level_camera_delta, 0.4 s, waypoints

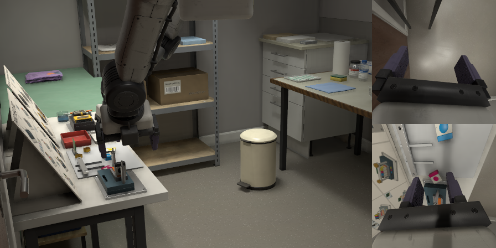R -269 492 1461, -21 98 -1, 86 20 46, 47. L -131 328 925, -8 83 55, 97 -5 22, 94. Base. Camera 601, -1 30 95, 100 4 0

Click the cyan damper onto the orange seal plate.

R477536573537499495503 L500500499500500500500 B500500500
